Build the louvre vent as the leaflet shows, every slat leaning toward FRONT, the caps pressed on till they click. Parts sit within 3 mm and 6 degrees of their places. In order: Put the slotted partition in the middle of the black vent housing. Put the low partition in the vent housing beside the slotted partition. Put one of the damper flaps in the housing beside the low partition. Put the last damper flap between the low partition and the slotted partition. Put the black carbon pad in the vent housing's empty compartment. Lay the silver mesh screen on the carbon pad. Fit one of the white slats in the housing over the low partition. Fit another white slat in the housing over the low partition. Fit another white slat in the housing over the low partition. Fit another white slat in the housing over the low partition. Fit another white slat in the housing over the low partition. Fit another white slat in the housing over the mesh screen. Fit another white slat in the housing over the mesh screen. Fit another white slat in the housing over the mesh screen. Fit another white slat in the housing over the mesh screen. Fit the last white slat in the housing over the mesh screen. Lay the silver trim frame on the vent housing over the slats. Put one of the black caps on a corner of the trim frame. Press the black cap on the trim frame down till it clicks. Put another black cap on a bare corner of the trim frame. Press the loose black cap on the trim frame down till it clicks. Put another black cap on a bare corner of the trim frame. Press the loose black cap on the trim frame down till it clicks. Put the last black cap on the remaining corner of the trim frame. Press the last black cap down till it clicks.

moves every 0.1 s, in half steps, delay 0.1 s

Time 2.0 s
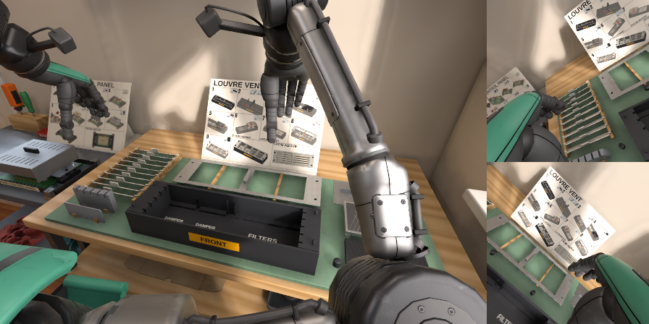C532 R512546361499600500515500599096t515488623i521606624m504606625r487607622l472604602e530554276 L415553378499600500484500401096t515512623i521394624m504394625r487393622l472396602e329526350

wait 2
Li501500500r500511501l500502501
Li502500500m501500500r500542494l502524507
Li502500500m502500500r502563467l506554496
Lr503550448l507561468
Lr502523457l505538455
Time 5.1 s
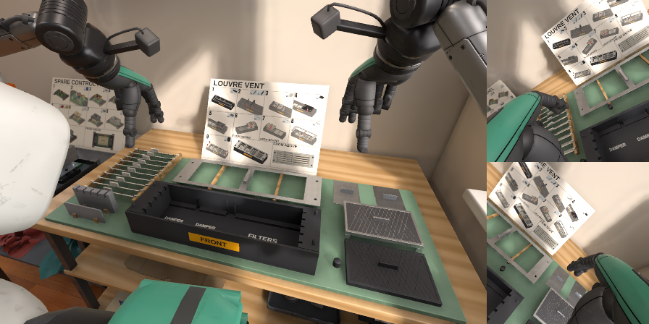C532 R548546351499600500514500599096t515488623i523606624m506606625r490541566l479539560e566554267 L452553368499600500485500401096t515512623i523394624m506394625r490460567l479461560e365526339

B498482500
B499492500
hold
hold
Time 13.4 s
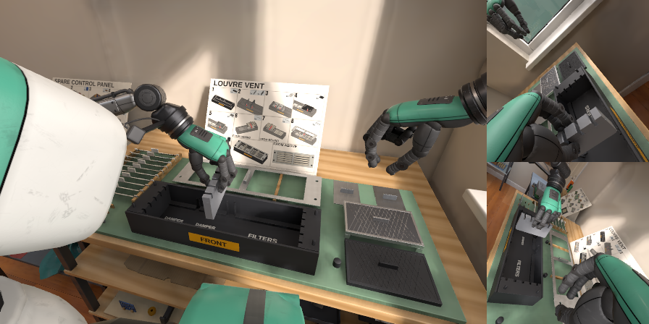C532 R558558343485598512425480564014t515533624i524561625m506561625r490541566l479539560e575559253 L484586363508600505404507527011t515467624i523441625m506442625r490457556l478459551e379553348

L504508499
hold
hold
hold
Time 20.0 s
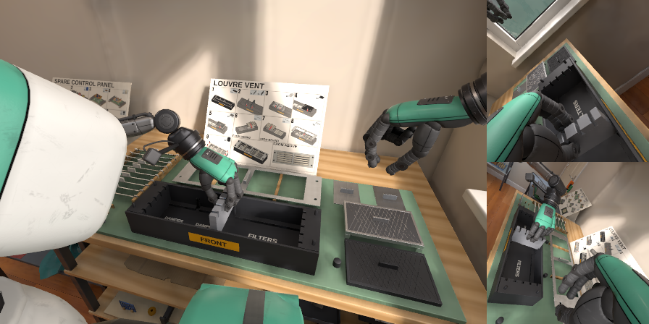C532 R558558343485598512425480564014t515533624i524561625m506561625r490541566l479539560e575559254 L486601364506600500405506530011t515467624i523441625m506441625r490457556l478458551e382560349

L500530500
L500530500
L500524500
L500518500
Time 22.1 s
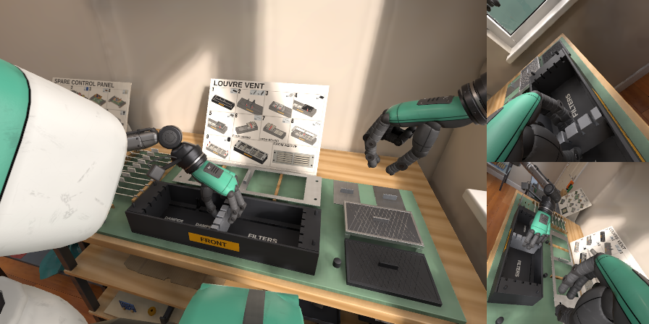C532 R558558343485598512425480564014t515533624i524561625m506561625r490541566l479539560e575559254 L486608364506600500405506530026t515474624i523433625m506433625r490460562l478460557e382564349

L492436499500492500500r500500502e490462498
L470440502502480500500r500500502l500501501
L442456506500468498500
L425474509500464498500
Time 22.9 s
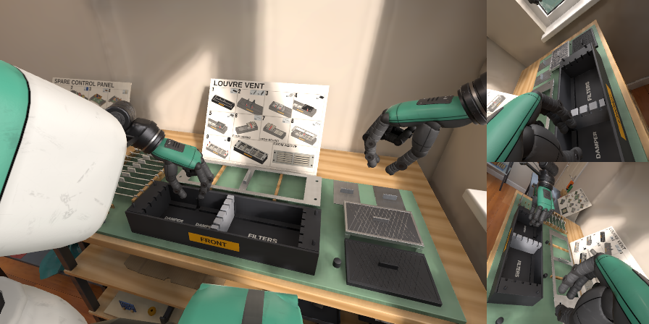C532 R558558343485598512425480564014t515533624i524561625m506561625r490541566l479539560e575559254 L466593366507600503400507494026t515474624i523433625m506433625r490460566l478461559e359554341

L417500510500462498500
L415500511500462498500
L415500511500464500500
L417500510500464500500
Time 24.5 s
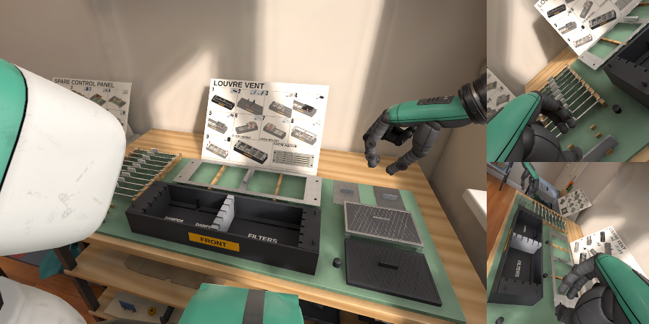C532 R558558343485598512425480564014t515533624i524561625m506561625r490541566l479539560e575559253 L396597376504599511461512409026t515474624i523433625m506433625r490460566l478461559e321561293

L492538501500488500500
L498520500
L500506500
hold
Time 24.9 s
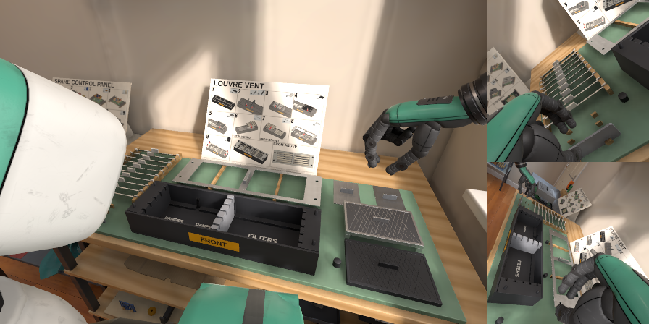C532 R558558343485598512425480564014t515533624i524561625m506561625r490541566l479539560e575559253 L393604376503599511471512405026t515474624i523433625m506433625r490460566l478461559e321562291

hold
L502512500t500495500i500505500m500505500
L502526500
L500532500500498502500t500495500i500505500m500505500
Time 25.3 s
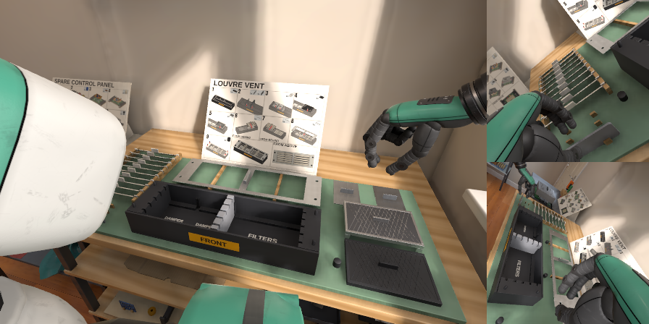C532 R558558343485598512425480564014t515533624i524561625m506561625r490541566l479539560e575559253 L394606376503599511471512405022t515472624i524435625m506435626r490460566l478461559e321562291

L500532500t500497499i500501499m500502499
L500524500500500500500t500492498i500503499m500504498r500500498l501499498
L500516500t500499500i500501500m500501500r500500501l501500500
Lt500497499i500502500m500502500r500500499
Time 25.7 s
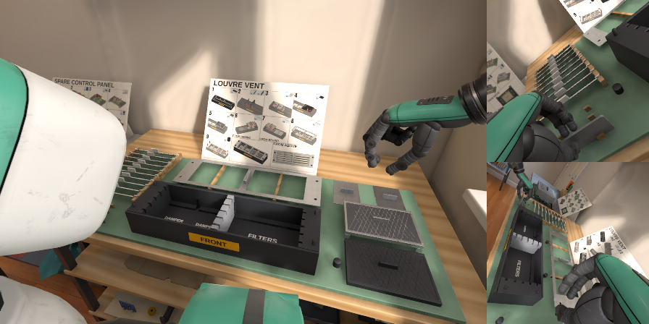C532 R558558343485598512425480564014t515533624i524561625m506561625r490541566l479539560e575559253 L394612376502599511471511405011t515465623i523439625m506440624r490460565l479461558e321563291

Lt501495498i499503499m500503499r500500497l500500498
Lt500502501i500499501m500499501r500500501l500500501
Lm500498501l500500501
Li501498501r500500502
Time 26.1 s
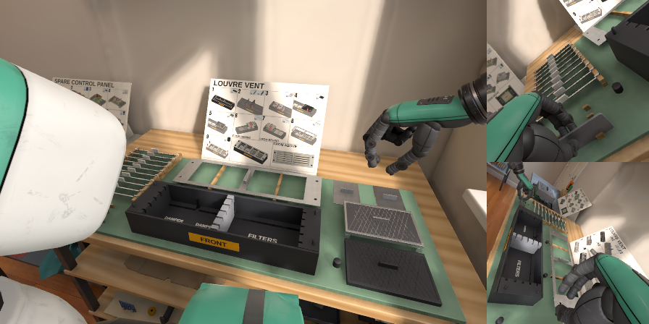C532 R558558343485598512425480564014t515533624i524561625m506561625r490541566l479539560e575559253 L394612376502599511471512405009t515464623i523440625m506440625r490460565l479461559e321563291

Lt500499501i500503500m500503500
Lt500495500i500506500m500505500
Lt500494500i500506500m500505500
Lt500494500i500506500m500505500
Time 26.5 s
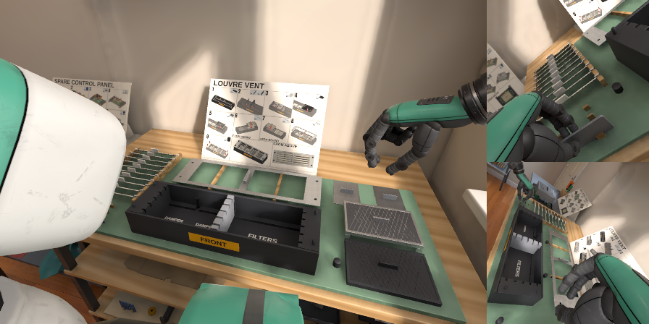C532 R558558343485598512425480564014t515533624i524561625m506561625r490541566l479539560e575559253 L394612376502599511471512405006t515464625i524443626m506443625r490460566l479461559e321563291

Lt500495500i500506500m500505500
Lt500497499i500503499m500501499
Lt500494497i499503498m500502498
Lt501490496i498505497m499503498r500500497l500500498
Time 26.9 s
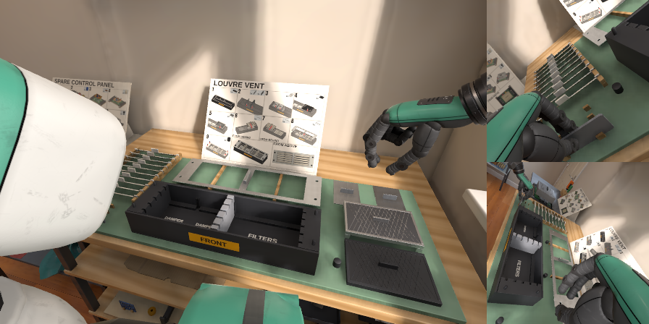C532 R558558343485598512425480564014t515533624i524561625m506561625r490541566l479539560e575559253 L394612376502599511471512405000t515462625i524447626m506446625r490460566l479461559e321563291

Lt502486495i499503498m499504498l501500497
Li500502498r500500497
L500496500i500502498r500500497l501499497
L500484500t502487496i499502498
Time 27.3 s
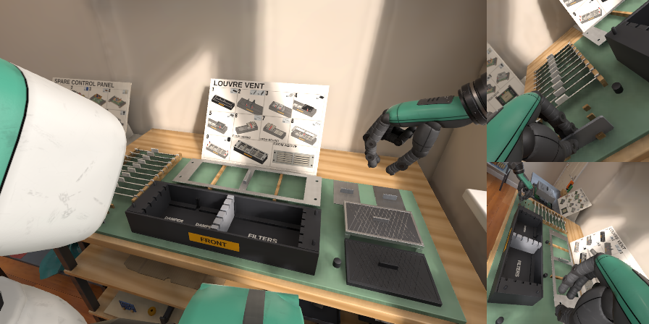C532 R558558343485598512425480564014t515533624i524561625m506561625r490541566l479539560e575559253 L394612376502599511471511405000t515462625i523449626m506447624r490460563l479461557e321563291

L500470500500502500500i499502498r500500497l500500498
L500452498500510500500i499502498r500499497l500500498
L500436498500518500500
L506426499500528500500i500502498r500499497l500499498
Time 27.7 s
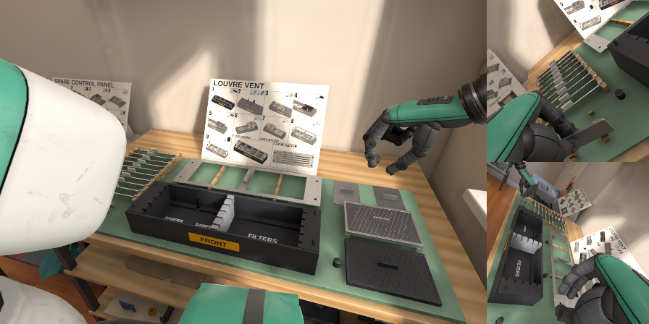C532 R558558343485598512425480564014t515533624i524561625m506561625r490541566l479539560e575559253 L394605376503599511467511406000t514462625i523449626m506447624r490460559l479460554e321562291

L514422498500534500500
L536434497500538500500
L558452495500538498500i499502498r500499499l500499499
L572472495500536498500i499501498
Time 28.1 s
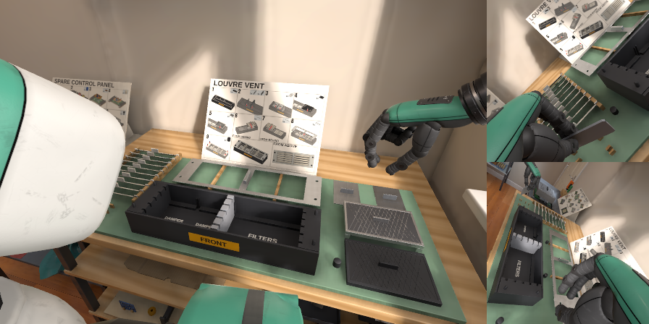C532 R558558343485598512425480564014t515533624i524561625m506561625r490541566l479539560e575559253 L399590375505599510444511418000t514462625i523449626m506447624r490459557l478459552e321561293

L578490495500536500500
L580498494500538500500i499503497r499498499
L582498494500538500500e527490563
L582498494500536500500t501490496i499507497e531488562
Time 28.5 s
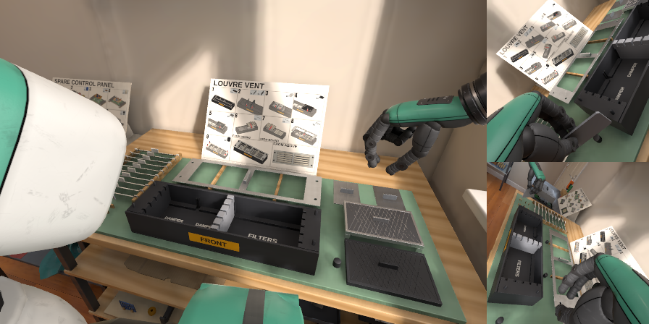C532 R558558343485598512425481564014t515533624i524561625m506561625r490541566l479539560e575559253 L416588374508599508424511436000t515460624i523446625m506446625r490457556l478458551e325559306

L582500494500536500500e535490561
L582500494500536498500
L582500494500536498500
L582500494500536498500
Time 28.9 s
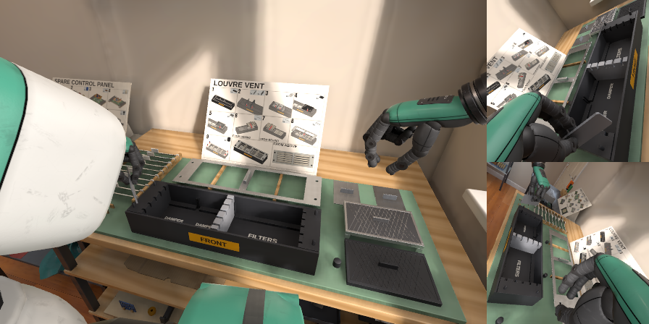C532 R558558343485598512425481564014t515533624i524561625m506561625r490541566l479539560e575559253 L434588373510599505409511459000t515460624i524446625m506446625r489457556l478458551e334557319

L582498494502536500500
L580498494502536500500e561494556
L580500492500536498500
L574504493500534498500
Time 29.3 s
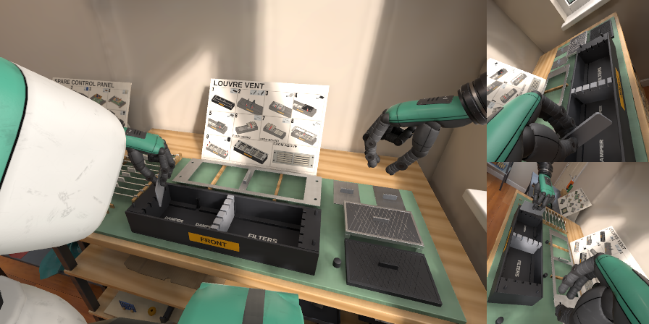C532 R558558343485598512425481564014t515533624i524561625m506561625r490541566l479539560e575559253 L451588371510599502402511485000t515460624i524446625m506446625r489457556l478458551e346557333

L562510495500528498500
L540520498500520500500
L520524499502512500500
L506516499
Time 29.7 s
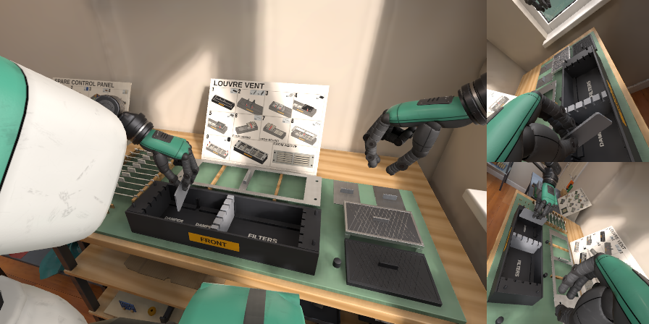C532 R558558343485598512425481564014t515533624i524561625m506561625r490541566l479539560e575559253 L463591370511599499401511504000t515460624i524446625m506446625r489457556l478458551e358559341

L500506498
hold
hold
L500502498511498506500
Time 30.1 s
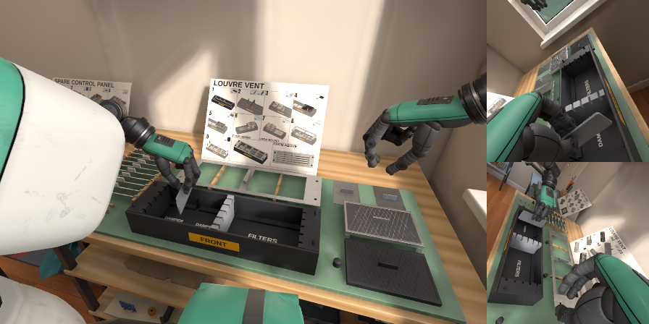C532 R558558343485598512425480564014t515533624i524561625m506561625r490541566l479539560e575559253 L463593370511599500401511505000t515460624i524446625m506446625r489457556l478458551e358560341

L501504496520498511500
L501506496515500508500
L500508498507500503500i499506499m500505498e500490500
L498512500
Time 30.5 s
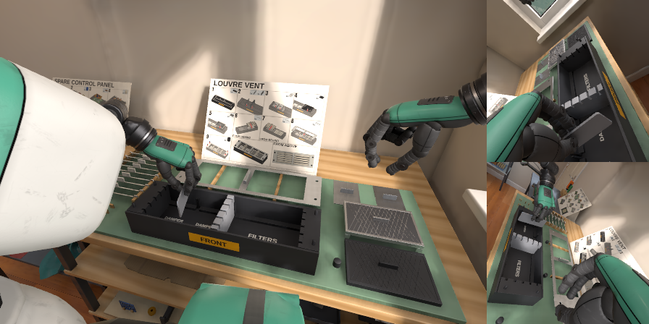C532 R558558343485598512425480564014t515533624i524561625m506561625r490541566l479539560e575559253 L463594370506599510400506505000t515460624i524446625m506446625r489457556l478458551e359558341

L500514500
L500518500
L500518500500502500500
L498516500500514500500
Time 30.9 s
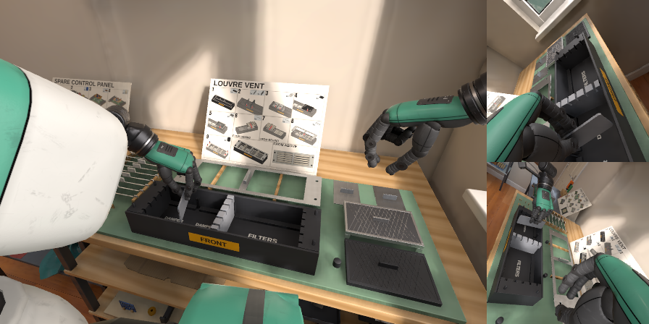C532 R558558343485598512425480564014t515533624i524561625m506561625r490541566l479539560e575559254 L463598370506599510400505505000t515460624i524447626m506446625r489457556l478458551e358558341

L500514500500526500500
L500516500500532500500
L500512500500530500500
L498510500500520500500
